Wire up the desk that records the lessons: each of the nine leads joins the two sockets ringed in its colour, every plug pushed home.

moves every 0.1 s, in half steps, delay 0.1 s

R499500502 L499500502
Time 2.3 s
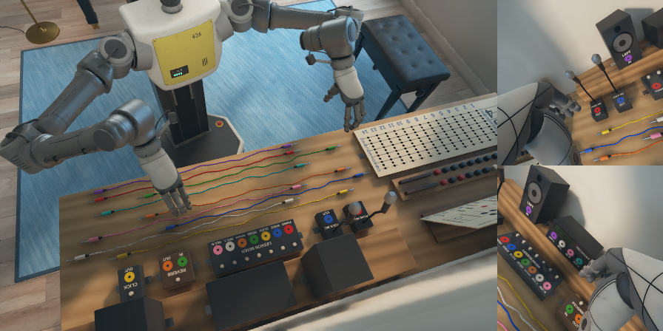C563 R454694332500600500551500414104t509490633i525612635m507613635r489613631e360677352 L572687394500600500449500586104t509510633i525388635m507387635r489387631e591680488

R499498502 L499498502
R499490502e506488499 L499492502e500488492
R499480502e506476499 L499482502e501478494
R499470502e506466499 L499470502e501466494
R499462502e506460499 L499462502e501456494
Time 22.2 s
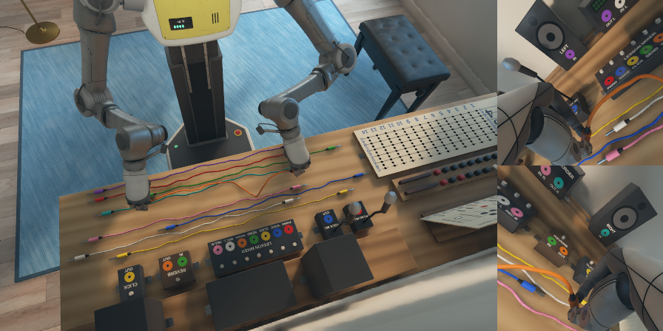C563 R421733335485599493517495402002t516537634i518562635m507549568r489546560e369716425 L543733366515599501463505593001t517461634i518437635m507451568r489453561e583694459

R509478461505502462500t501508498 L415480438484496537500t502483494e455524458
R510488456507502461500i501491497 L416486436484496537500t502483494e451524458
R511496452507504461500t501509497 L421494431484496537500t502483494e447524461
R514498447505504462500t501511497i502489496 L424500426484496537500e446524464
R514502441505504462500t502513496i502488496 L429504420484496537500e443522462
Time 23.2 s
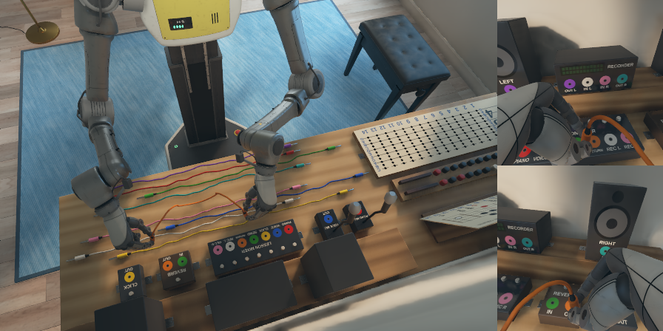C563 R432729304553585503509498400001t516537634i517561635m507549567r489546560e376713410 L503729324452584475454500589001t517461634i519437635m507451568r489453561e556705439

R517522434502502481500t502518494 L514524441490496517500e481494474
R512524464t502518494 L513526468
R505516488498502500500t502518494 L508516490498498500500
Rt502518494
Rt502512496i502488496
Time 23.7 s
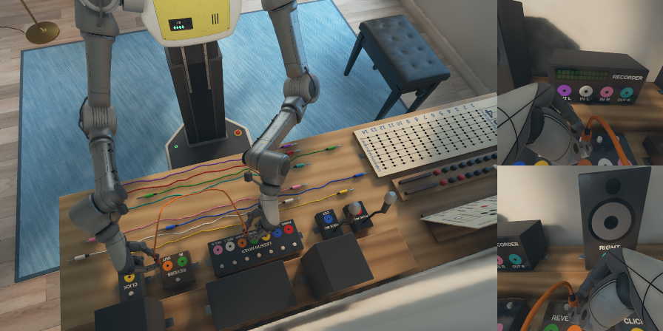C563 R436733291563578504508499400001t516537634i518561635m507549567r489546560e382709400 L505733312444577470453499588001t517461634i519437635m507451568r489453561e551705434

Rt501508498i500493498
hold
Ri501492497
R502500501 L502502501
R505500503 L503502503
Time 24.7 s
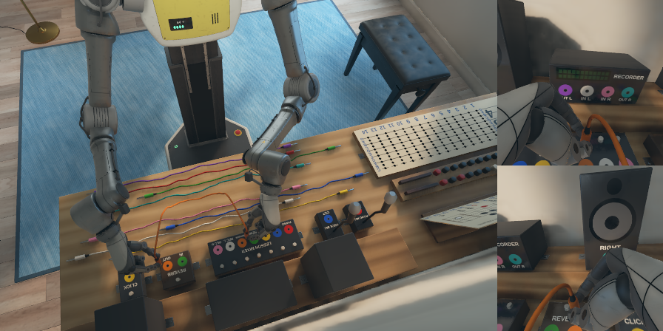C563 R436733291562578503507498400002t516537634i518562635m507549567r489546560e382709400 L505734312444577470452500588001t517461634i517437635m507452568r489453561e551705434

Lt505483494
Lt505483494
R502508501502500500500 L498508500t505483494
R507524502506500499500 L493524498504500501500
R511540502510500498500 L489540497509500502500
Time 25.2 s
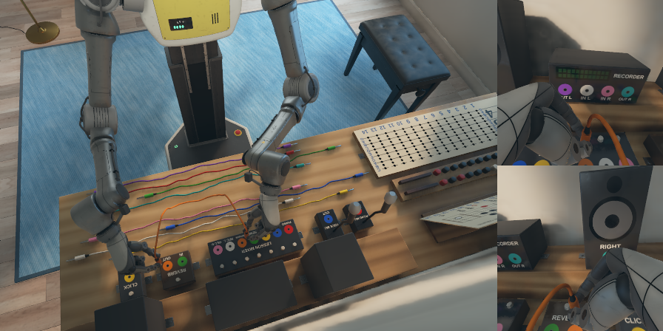C563 R436734291563578504507499400002t516537634i518562635m507549567r489546560e383709400 L505735312444577470452499588001t517461634i517437635m507452568r489453561e551705434

R512548499510500498500 L486548495511500502500
R510546500508500498500 L491546496509500502500
R505534503t503511496i501491497 L496534499
R501522504t503509497i501493498 L500522502
R501518504 L501518504
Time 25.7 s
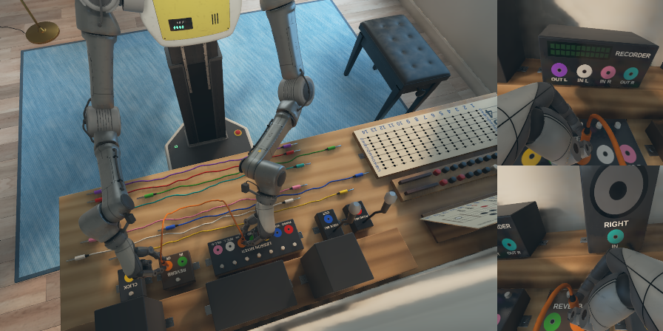C563 R439745291564576509508506400002t516537634i517562635m507549567r489546560e386709398 L502745311443578475453493588001t517461634i517437635m507452568r489453561e546705431

R500514502t502508498 L501514504
R500508502
L500504502
hold
hold
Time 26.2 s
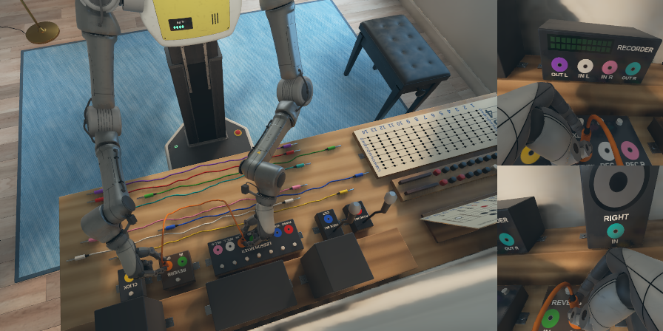C563 R439747291564576509508506400002t516537634i518562636m507549567r489546560e386709399 L502748311443578475452493588001t517461634i517437635m507452568r489453561e545706432

hold
hold
L499498502
hold
Rt503508498
Rt503508498
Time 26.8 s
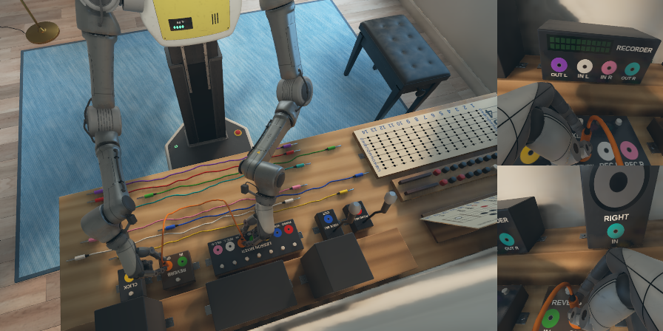C563 R439747291564576509508506400002t516537634i518562636m507549567r489546560e386709399 L502747311443578475452493588001t517461634i517437635m507452568r489453561e545706432

Rt503508498
R502502501t503508498
R502508501t503508498 L501508504
R500512502t503508498m500500501r500500501 L501514504t505483494i503516494
R500516502t503508498 L500518502t505484494
R500518502t503509497 L500518502t504484494
R500520502t504511497i501490497 L502520501t505484494
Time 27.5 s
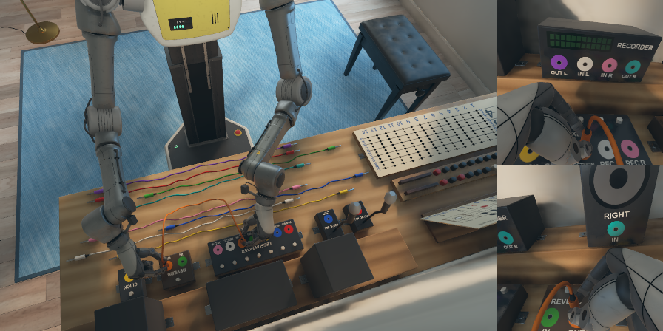C563 R439749291564576509508505400002t516537634i518562636m507549568r489546561e386709398 L502749311443578475453493588001t517461634i518437635m507452568r489453561e544706432

R502518501t503512496i501489496 L502520501t505484494i502515494
R502510501t504513496i502487495 L500508502t505484494
R503506503t503511496i502489496 L500504502t504487496i501512496
Rt501504499i500496499 Lt501495499i500505499
Rt500499500i500501500 Lt500501500i501500500
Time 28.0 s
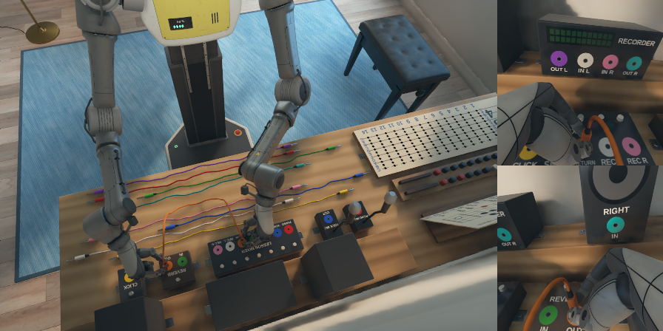C563 R438750291564576509508506400001t516538634i518561635m507549568r489546561e387709398 L502751311443578475453493588001t517461634i518437635m507452568r489453561e544706432

Ri500501500 Li501499500
R502504501t500499500i500501500 Li500499500
Ri500501500 Lt500500499
Rt500498500i500503500 Lt500502500i500498500
Rt500498500 Li500498500
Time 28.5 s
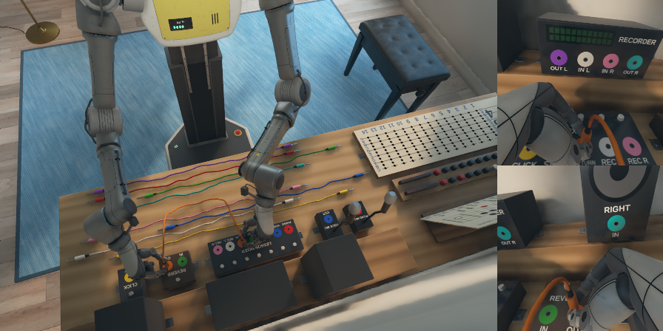C563 R439751291564576509508506400005t516535634i518563635m507549568r489546561e387709398 L502751311443578475452493588004t516463634i518435635m507452568r489453561e543706432

Rt499498500
Lt500501500i499499500m500502503r500502504
R501498504i499501500 L503498503t500502500i499499500m500503505r500503507
R501484504 L500484502i499499500m500501508r500503507e515488492
R501468506m500500501r500499501 L499468502m500500505r500501506
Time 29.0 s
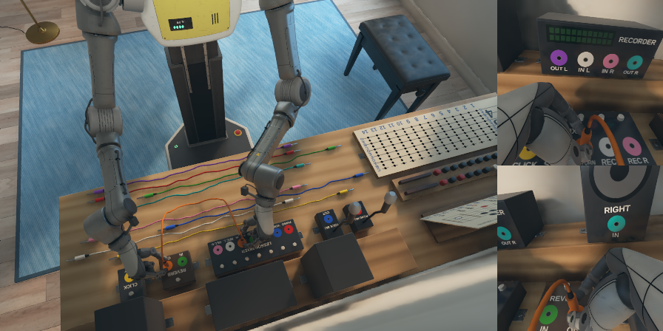C563 R439751291564576509508506400009t516533634i517566635m507549568r489546561e387709399 L502751311443578475452493588006t516466634i517433635m507454571r489456564e544706432

R501462506t500501500i500502500m500499505r500498505 L499462502m500500503
R501468506m500500505r500497507 L499466502m500500502
R501480504m500499507r500498507 L500478500m500500502r500500501
Ri499500500m500501504r500499505 Lm500500502r500500501
Rm500500502r500500503 Lm500500502
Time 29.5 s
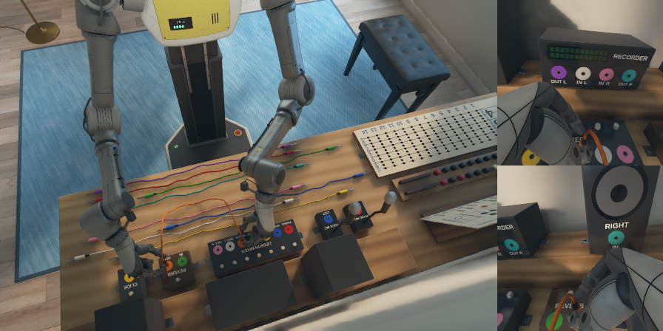C563 R439743292564576509507506400009t516533634i517568635m507548574r489543568e385709399 L502743311443578475452493588007t516467634i517432635m507454577r489457570e547705431

R500500502i500499500m499499504r500500502 Li500501500m500499503
Rt501504500i501495500 Lt500497501i500505500
hold
Ri500495500 Lt500496500i500505500
Rt500503500i500495500 Lt501494500i501505500
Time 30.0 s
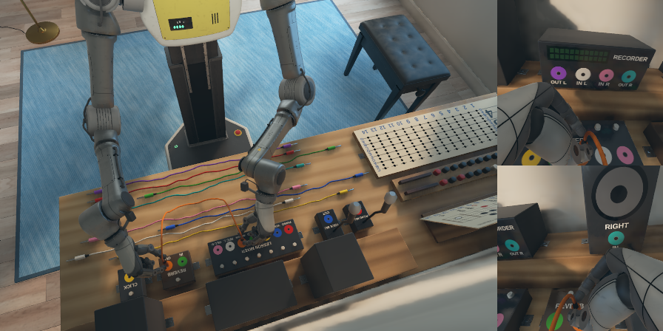C563 R439743292564576509508506400003t516536634i517565636m506547580r489543571e385709399 L502743311443578475452493588004t516465635i517436636m507453580r489457571e547705431

Rt500503500i500495500 Li501505500
Rt500501500i500497499 Lt501495500i501506500
Rt500506498i501493497m500500499r500501499 Lt500498500i500503500
Rt501510497i502490496m501500496r500500497 Lt501492497i501508497m500500499r500500499
Rt500507498i501494498r500500497 Lt502484495i503515494m500500496r500500497
